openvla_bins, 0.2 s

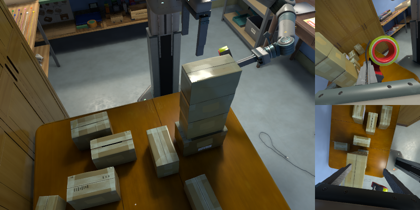R 121 -225 801, 4 65 76, -29 -72 63, 122. L 374 -191 1143, -90 34 28, 10 -47 88, 3. Base. Camera 1085, -4 -64 -77

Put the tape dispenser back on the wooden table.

105 123 151 128 129 128 242 106 137 154 139 147 105 0 128 128 128
